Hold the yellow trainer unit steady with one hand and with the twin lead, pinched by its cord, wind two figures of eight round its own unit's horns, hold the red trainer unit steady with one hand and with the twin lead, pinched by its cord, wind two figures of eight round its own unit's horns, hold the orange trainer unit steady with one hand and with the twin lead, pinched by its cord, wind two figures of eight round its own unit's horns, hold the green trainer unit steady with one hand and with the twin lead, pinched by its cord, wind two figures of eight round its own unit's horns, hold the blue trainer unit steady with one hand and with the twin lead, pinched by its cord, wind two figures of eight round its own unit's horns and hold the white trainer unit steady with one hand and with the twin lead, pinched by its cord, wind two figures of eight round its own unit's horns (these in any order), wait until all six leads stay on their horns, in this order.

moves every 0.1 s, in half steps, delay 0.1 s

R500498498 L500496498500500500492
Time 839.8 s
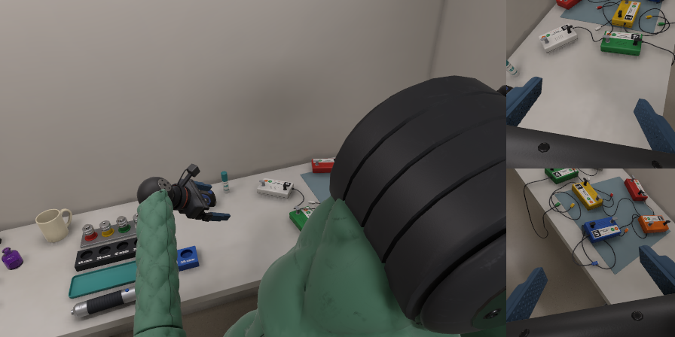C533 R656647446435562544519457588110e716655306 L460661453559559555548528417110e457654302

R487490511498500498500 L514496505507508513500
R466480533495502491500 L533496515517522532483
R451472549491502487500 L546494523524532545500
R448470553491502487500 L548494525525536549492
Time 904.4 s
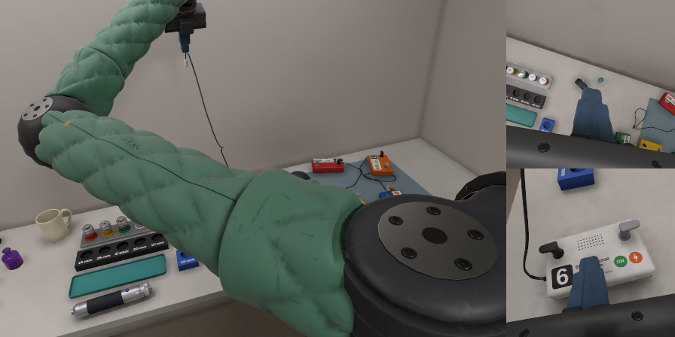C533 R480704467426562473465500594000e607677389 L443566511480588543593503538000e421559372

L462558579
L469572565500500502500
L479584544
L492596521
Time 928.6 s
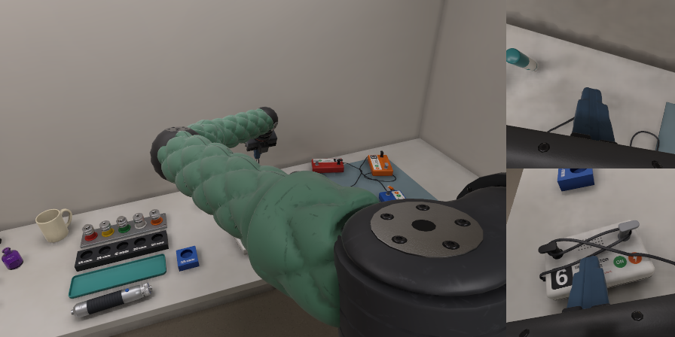C533 R480704467426561472465499594000e607678389 L487676540481589542594505534000e455590402

hold
hold
hold
hold
hold
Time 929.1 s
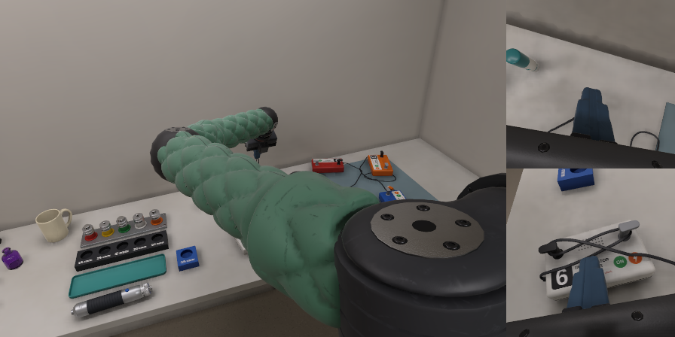C533 R480704467426561473465499594000e607678389 L487676540481589542594505534000e455590402

L471492487
L436488477
L407486468
R503516494 L399486466e459498468
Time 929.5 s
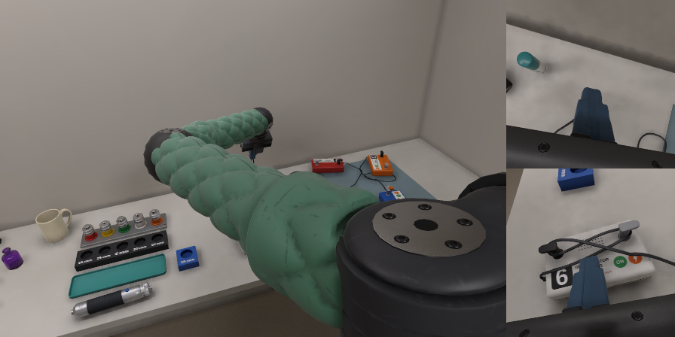C533 R480704467426561472465499594000e607678389 L480675538480589542594505534000e450589399

L393484463e457492465
L393482465
R504516496 L393484463
L395484463498498500500
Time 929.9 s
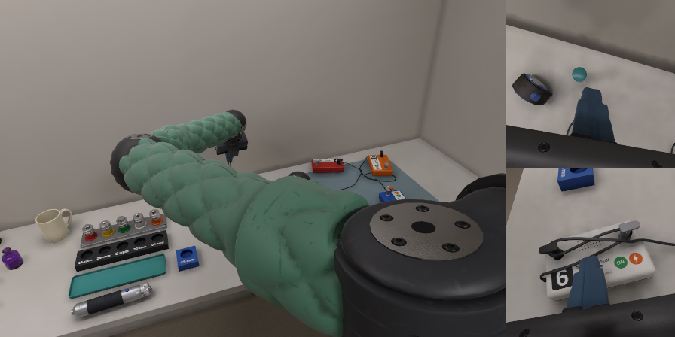C533 R480704467426561473465499594000e607678389 L458673531481589542594504534000e438586390

L400486454
L405488442500498502500e460500456
R504516496 L417494429e455496445
L422496416e450496435
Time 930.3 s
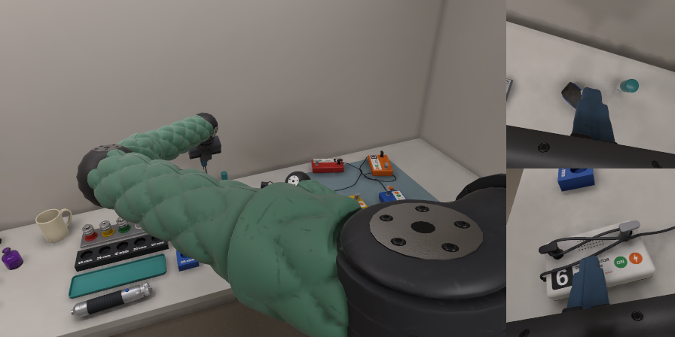C533 R480704467426561472465499594000e607678389 L436670522480589541594505535000e427585378

L431496412e453498433
L429496410
L431496409498498500500
L439490409
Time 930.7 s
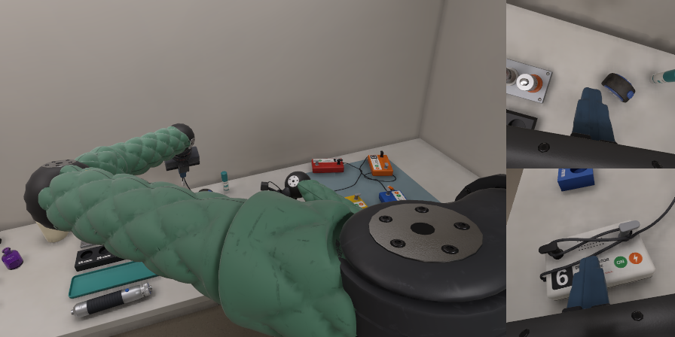C533 R480704467426561473465499594000e607678389 L420670504479589542594505535000e415582361

L465466410
L491440411
L511426415500498502500e471468433
L514426419e475470433
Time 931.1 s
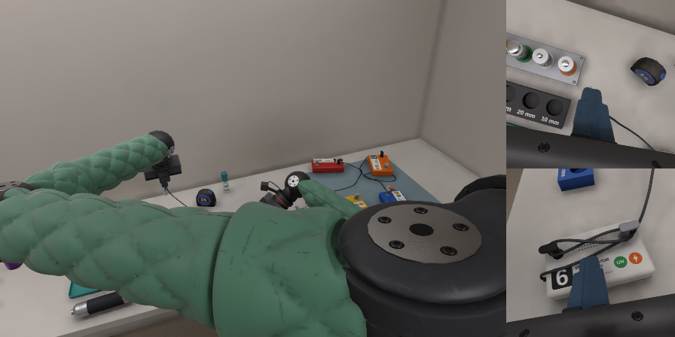C533 R480704467426561472465499594000e608678389 L411664485479589541593505536000e405579342

L515434431e481478446
L511450447e488486461
L507470471e495490485
hold
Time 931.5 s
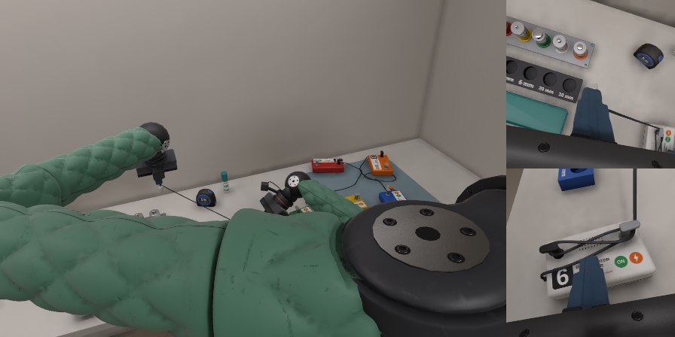C533 R480704467426561473465499594000e607677389 L413651470478588541593506536000e400572327

L504496500
hold
hold
hold
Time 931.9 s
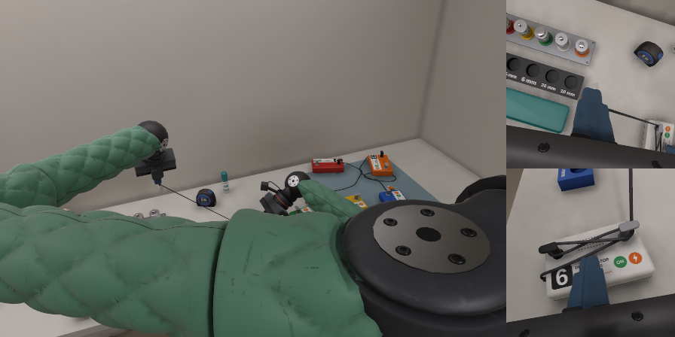C533 R480704467426561472465499594000e607677390 L413650469478589541593506536000e399572326

hold
L504494498
hold
hold
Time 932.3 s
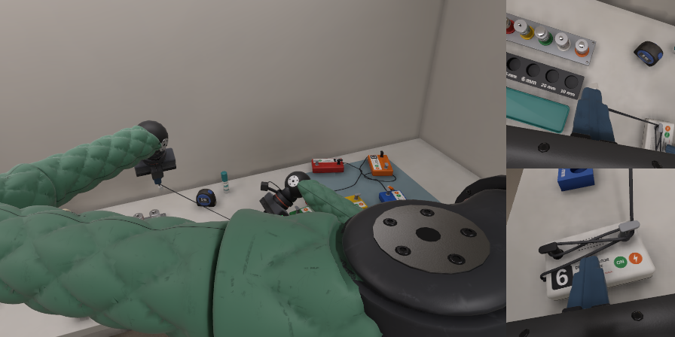C533 R480704467426561472465499594000e607678389 L413650469478589541593506536000e399571326

hold
hold
hold
hold
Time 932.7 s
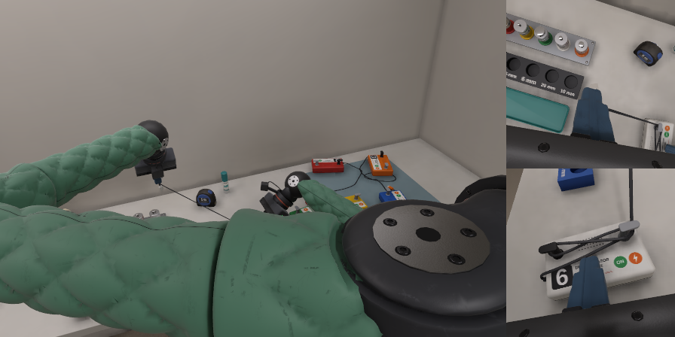C533 R480704467426561472465499594000e607678389 L413650469478589541593506536000e399571326

hold
hold
hold
hold
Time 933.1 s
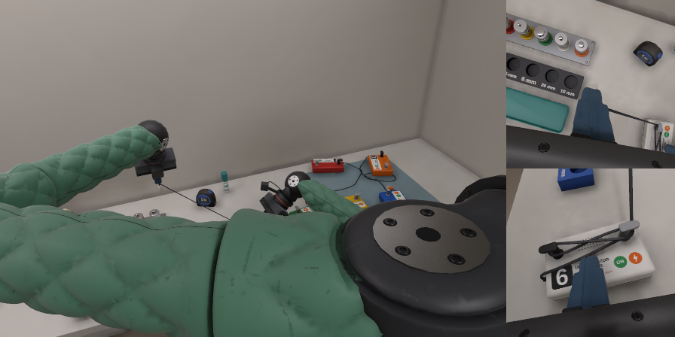C533 R480704467426561472465499594000e607678389 L413650469478589541593506536000e399571326

hold
hold
hold
hold
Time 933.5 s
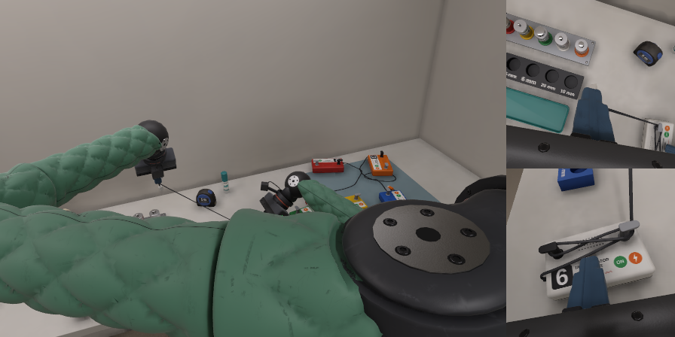C533 R480704467426561472465499594000e607678389 L413650469478589541593506536000e399571326

L529480495
L555462490500500498500
L576448486
L588442483
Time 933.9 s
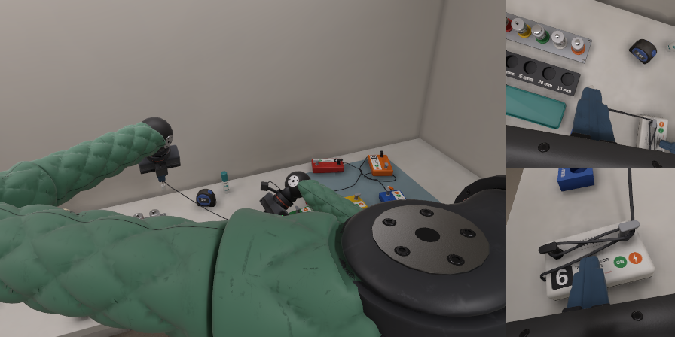C533 R480704467426561472465499594000e607678389 L418646468479589541593506536000e399571326

L594442483500500498500
L592446483
L597456476e506488523
L600472468500500498500e504488519
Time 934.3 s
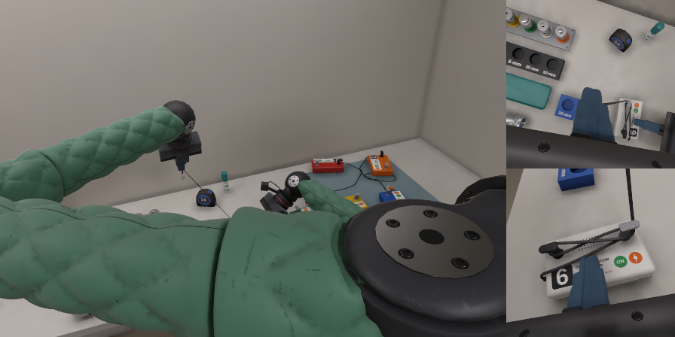C533 R480704467426561472465499594000e607678389 L437635465480589541593504536000e399568327

L600484462
L603490458
L601496458498500498500
L603500458
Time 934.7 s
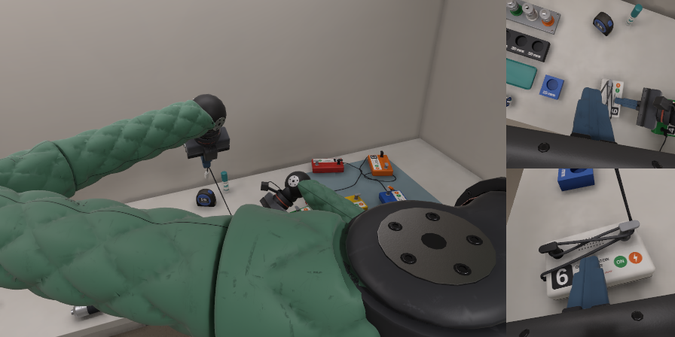C533 R480704467426561472465499594000e607678390 L457631457480589542593504537000e400566330

L600512464500500498500
L599526472500500498500
L599538474500500496500e519520552
L599540474
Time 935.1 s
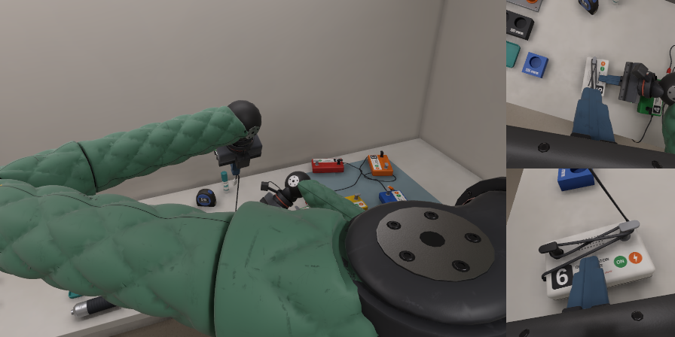C533 R480704467426561473465499594000e607678390 L478634449482589542593502537000e402569337

L595546472
L592554469500502498500
L580560464
L566570461500500498500
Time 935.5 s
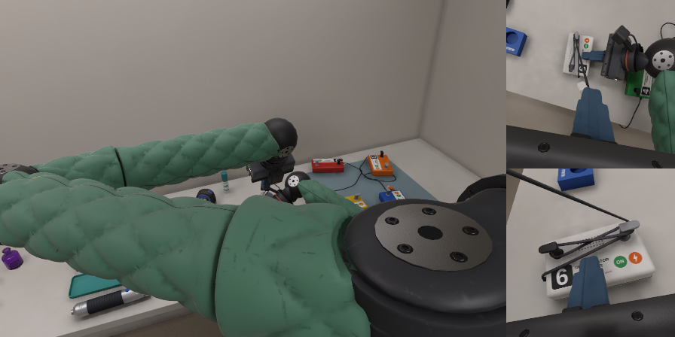C533 R480704467426561472465499594000e607677389 L495643444483589542593501537000e407575348

L558580460
L552584465500498498500e525552531
L547592471
L541594476
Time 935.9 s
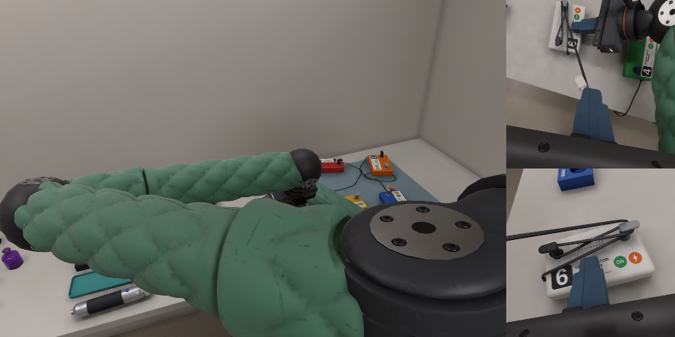C533 R480704467426561472465499594000e607677389 L508659437484589542593500537000e412585354

L530598481
L522602484
L517602488
L513596489e521550508
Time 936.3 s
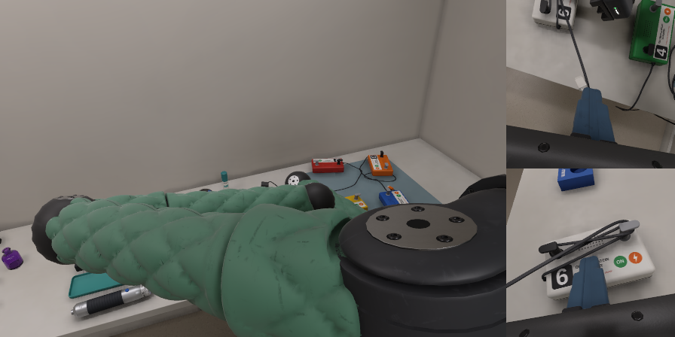C533 R480704467426561472465499594000e607677389 L516680432484589542593499537000e416598358

L509580491e517540506
L509562493e514532503
L506534497
hold
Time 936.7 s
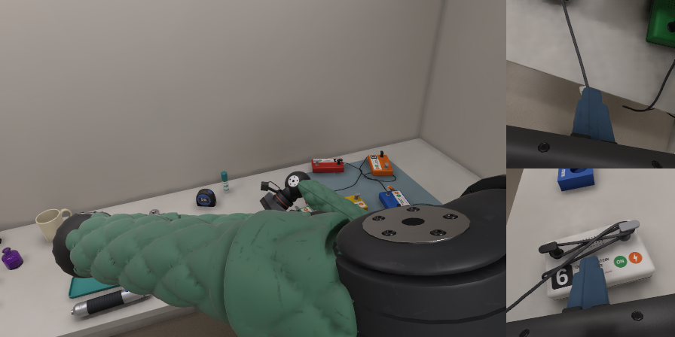C533 R480704467426561472465499594000e607677389 L518701430484589542593499537000e420607359

hold
hold
hold
hold
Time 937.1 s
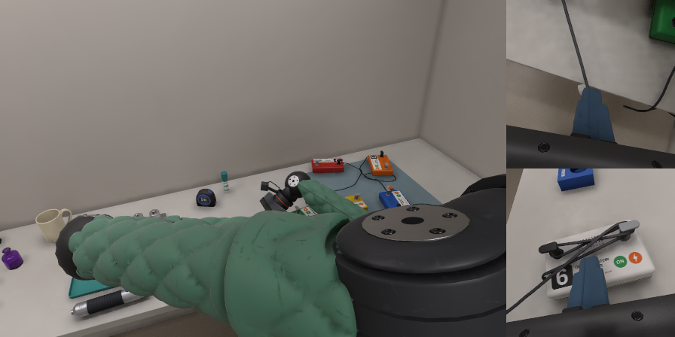C533 R480704467426561473465499594000e607677389 L518702430484589542593499537000e421608359

L500500500
L500500500500498500500
hold
L502498498500500500500
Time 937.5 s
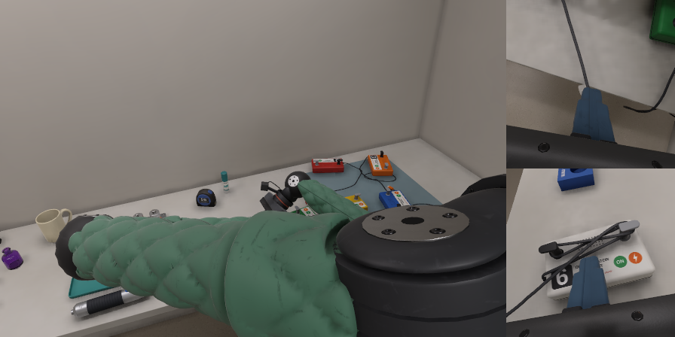C533 R480704467426561472465499594000e607677389 L518702430484589542593499537000e420608359

hold
hold
hold
L474494483
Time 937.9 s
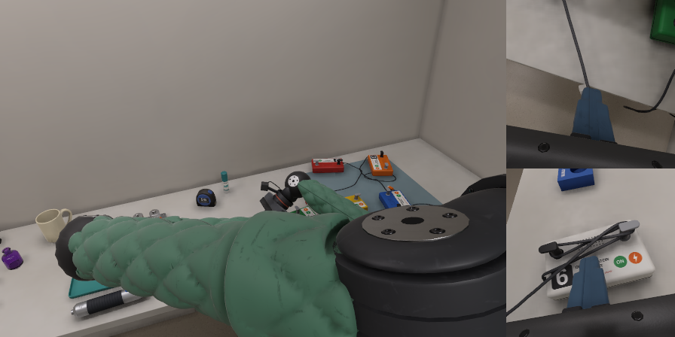C533 R480704467426561472465499594000e607677389 L518702430484589542593499538000e420608359

L445492464500498500500
L421490450
R503516494 L413490445498498500500
L403488442498498502500
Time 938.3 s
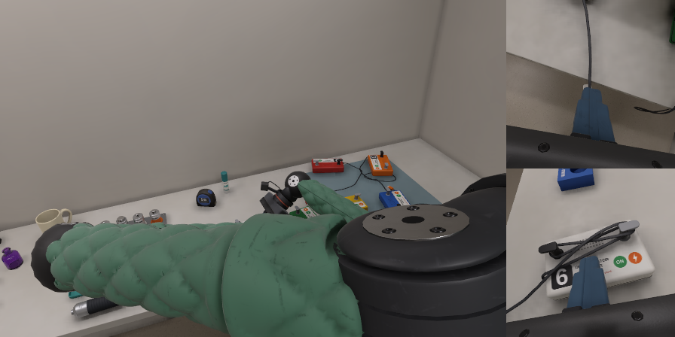C533 R480704467426561472465499594000e607677389 L508701424484589542592499538000e414605349

L407486448498498502500e455456409
L403484468e464454418
L399480490500496500500e468452422
R504516498 L393478501498496502500
